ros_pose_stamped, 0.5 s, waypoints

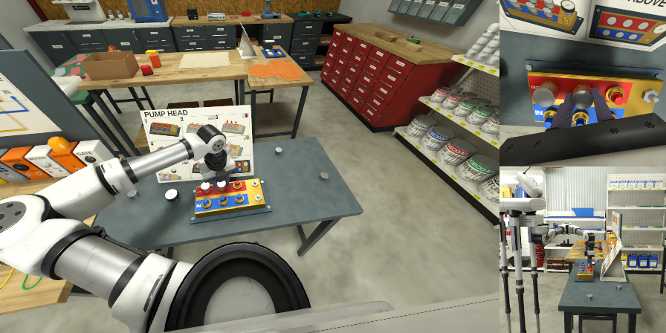R 615 53 81, 1 0 -100, 33 -94 0, 32. Base. Head -7 50. Camera 247 -9 607, 64 -8 -76, -12 -99 0
pose: {position: {x: 0.6148, y: 0.0525, z: 0.0809}, orientation: {x: 0.986, y: 0.169, z: 0.003, w: 0.001}}
gripper: {position: 0.0324}
base: {forward: 0.0000, left: 0.0000, turn_left: 0.000}
head: {pan: -0.123, tilt: 0.866}

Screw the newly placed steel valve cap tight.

pose: {position: {x: 0.6148, y: 0.0526, z: 0.0809}, orientation: {x: 0.985, y: 0.175, z: 0.003, w: 0.001}}
gripper: {position: 0.0452}
base: {forward: 0.0000, left: -0.0002, turn_left: 0.000}
